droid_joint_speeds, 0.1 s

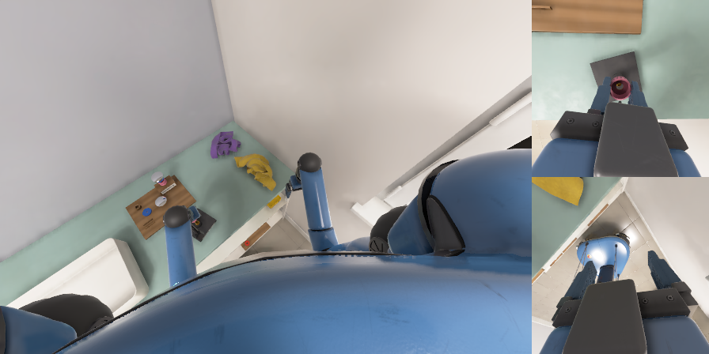R joints 5 -4 119 0 -115 -5, 393 -241 157, 0 0 -100, 0 -100 0, 94. L joints 0 -16 120 -7 -85 20, 404 241 116, 32 12 -94, 35 -94 0, 34. Torso joints 800. Base. Camera 95 -16 889, 48 -12 -87, -24 -97 0

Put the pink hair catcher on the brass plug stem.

[0.00, 0.01, -0.01, 0.00, 0.00, 0.00, 0.00, -0.01, 0.00, -0.06, 0.00, 0.05, 0.01, 0.73, 0.000, 0.000, 0.000, 0.00]
